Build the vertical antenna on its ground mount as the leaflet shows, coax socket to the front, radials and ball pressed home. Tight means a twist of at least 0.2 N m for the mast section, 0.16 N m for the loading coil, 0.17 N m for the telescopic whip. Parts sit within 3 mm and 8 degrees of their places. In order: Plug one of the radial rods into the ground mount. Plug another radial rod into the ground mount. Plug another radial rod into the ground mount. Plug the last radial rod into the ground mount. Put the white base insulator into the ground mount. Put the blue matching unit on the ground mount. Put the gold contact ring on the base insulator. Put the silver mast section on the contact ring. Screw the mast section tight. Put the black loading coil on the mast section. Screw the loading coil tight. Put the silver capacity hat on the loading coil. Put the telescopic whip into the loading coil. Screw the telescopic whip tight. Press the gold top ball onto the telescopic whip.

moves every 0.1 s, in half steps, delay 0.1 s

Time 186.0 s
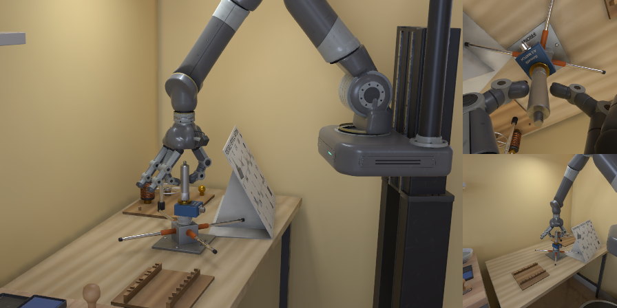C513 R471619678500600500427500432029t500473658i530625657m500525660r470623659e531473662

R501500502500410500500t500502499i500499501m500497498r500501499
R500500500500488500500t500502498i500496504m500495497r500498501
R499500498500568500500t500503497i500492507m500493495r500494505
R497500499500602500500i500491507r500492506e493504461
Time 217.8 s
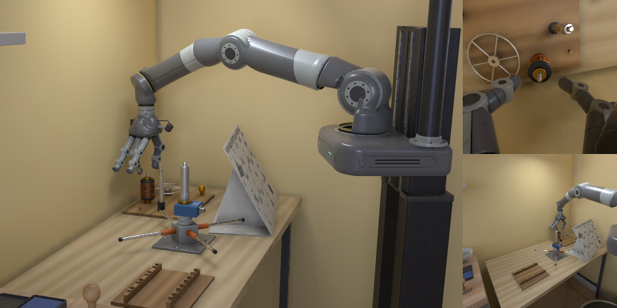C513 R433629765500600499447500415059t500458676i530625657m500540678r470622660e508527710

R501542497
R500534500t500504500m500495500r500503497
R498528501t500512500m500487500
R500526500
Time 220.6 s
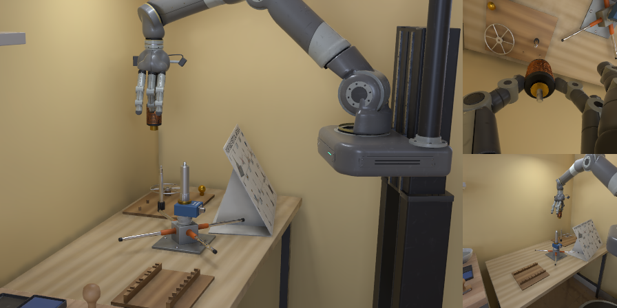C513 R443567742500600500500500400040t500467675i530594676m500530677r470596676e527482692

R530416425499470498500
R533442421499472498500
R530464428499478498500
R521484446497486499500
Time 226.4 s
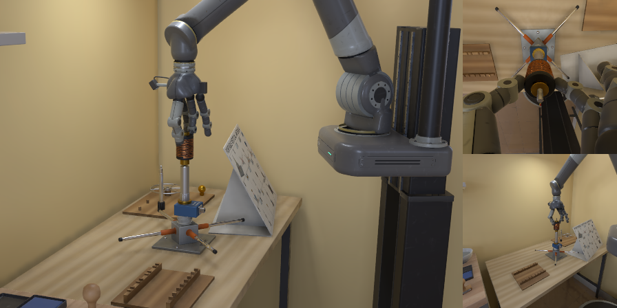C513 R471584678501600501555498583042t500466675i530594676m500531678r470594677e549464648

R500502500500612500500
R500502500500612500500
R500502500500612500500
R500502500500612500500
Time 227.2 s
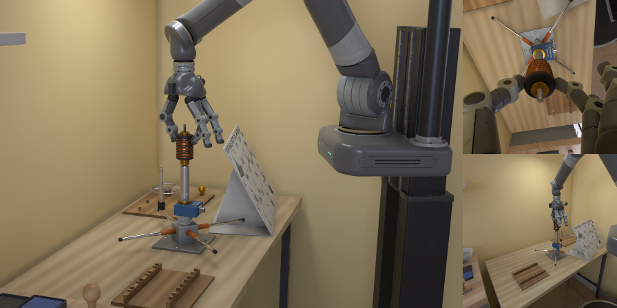C513 R471585678501600499581498442042t500466676i530594676m500531678r470594677e544472631

hold
R500502500500500500500
hold
R500498500
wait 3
R500502500500502500500t500506499m500490498
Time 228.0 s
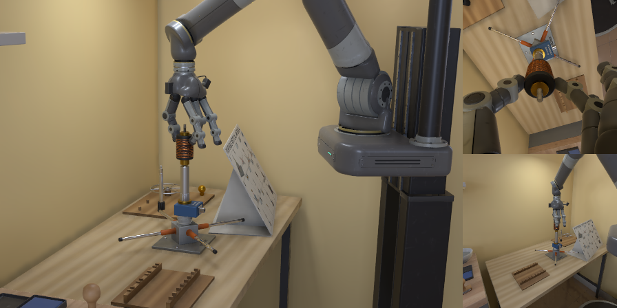C513 R471585678501600499574498433042t500466676i530594676m500531678r470594677e543473628

R501504502500494500500t500501500m500498500e496506493
R501502502500454500500t500499500m500501500e505492513
R500502500500410500500t500497500m500502500
R501502502498392501500t500496500m500503500
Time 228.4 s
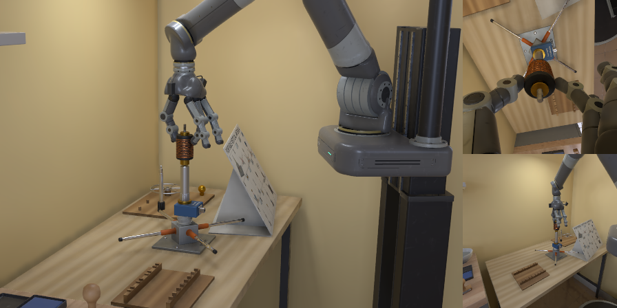C513 R471585678501600499588498453045t500465676i530594676m500533678r470594677e543473629

R501500502499390503500m500503500
R502500499499390503500i500504498m500503500r500504498
R502498499500390500500i500516491r500516492
R500498500500392500500i500520489r500517491
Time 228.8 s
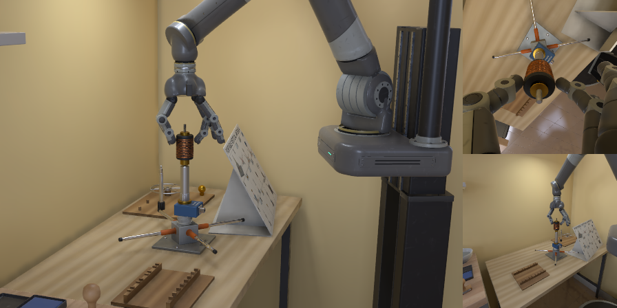C513 R471585679501600500589499546051t500461676i530599674m500536678r470599675e547466642

R500500500501392502500i500520488m500501500r500516490
R500500500500392500500i500515490r500515489
R500500500500392500500i500510492r500514490
R498500501498394501500i500506495
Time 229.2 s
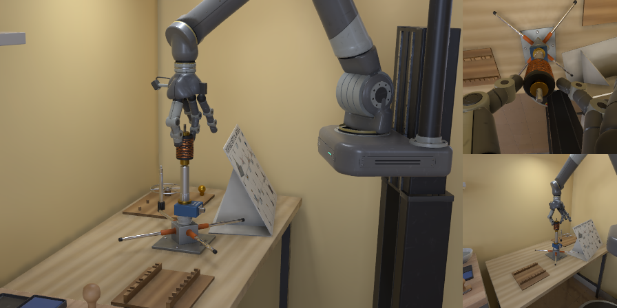C513 R471585679500600501535499594052t500461676i530620662m500537678r470617663e549464648

R500500500497396499500i500504496r500505496
R498498501500396500500r500502498
R497500499500398500500i500502498
R500500500500398500500i500505496r500501499
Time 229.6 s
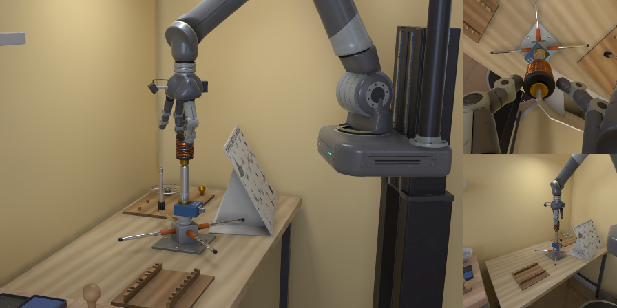C513 R471585679500600500455500589052t500461676i530621660m500537678r470624658e550462654

R500500500500398500500
R500500500500398500500i500503497
R500500500499400498500
R502500499499402498500
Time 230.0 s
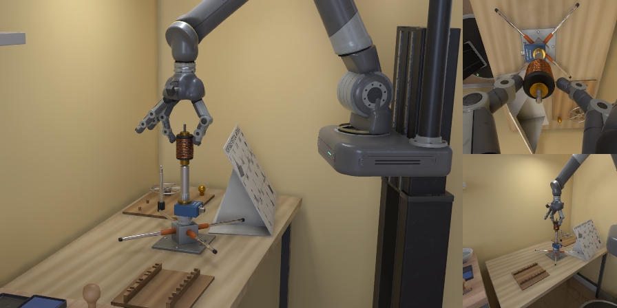C513 R470585678500600500405500530052t500461676i530625657m500537678r470625657e551462659

R500500500500402500500
R500500500500402500500
R502500499500402500500
R499500498500402500500
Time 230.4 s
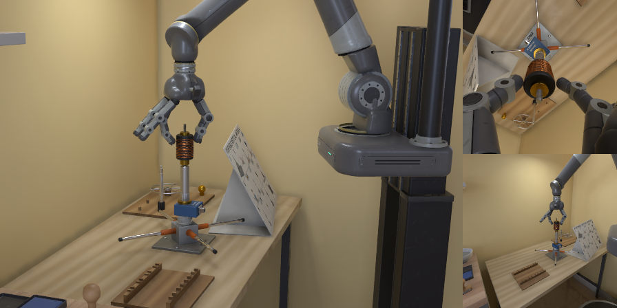C513 R471585678500600500411500455052t500461676i530625657m500537678r470625657e551461663

R500498500500402500500
R500500500500402500500t500503500m500496500
R502500499500402500500t500510500m500489500
R502500499502404499500t500503500i500499501m500495499r500499501
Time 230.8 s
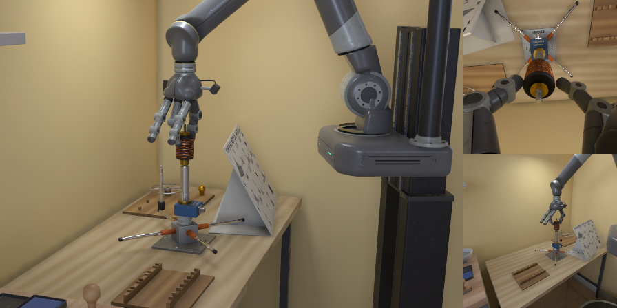C513 R471585678500600500467500406050t500462676i530625657m500535678r470625657e552461666

R500500500500464500500t500506499i500494505m500491498r500494505
R499500498500546500500t500508497i500493506m500487495r500493506
R499500498500590500500i500492506m500487496r500493506
R500500500500600500500t500511497i500492506m500485496r500492506e494500480
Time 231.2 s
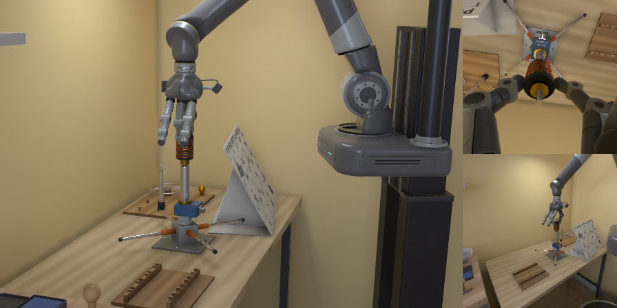C513 R471585678500600500471500404042t500465676i530619661m500531678r470620661e552461667

R498500501500600500500t500511498i500492506r500492506
R498500501500598500500i500492505r500492506
R500498500500598500500i500492505r500492505
R500500500500598500500i500492505r500492505
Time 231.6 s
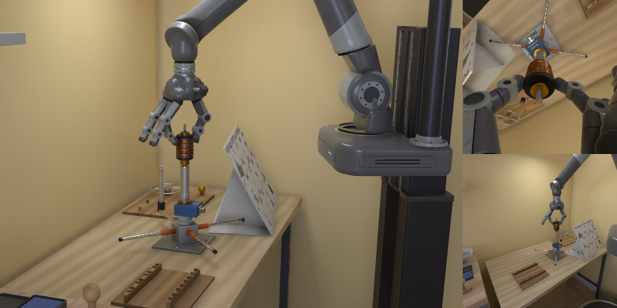C513 R471585678500600500408500460042t500466676i530608669m500531678r470610669e551461662

R500500500501600502500i500492505r500492505
R501500502501600502500i500492505r500492504
R501500502498598501500i500492504
R501500502500600500500
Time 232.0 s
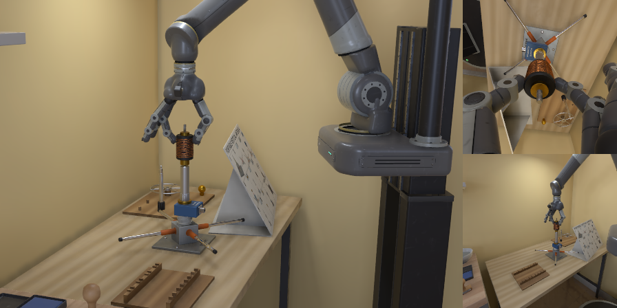C513 R471585678500600500407500536042t500466676i530600674m500531678r470600674e551461659

R500500500500602500500r500496502
R501500502501602502500i500497501r500496502
R501500502501604502500
R501500502500604500500e495506473
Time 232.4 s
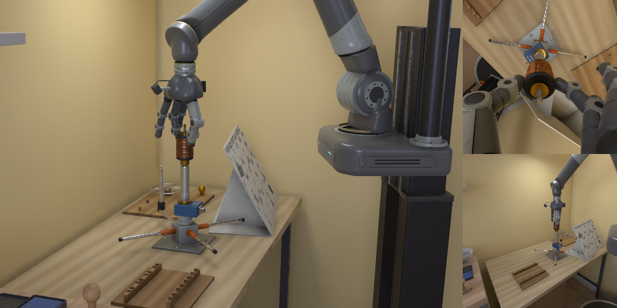C513 R471585679500600500461500592042t500466676i530595676m500531678r470596676e550462655

R501500502500602500500
R501500502500602500500
R503500501500604500500
R502500499500606500500
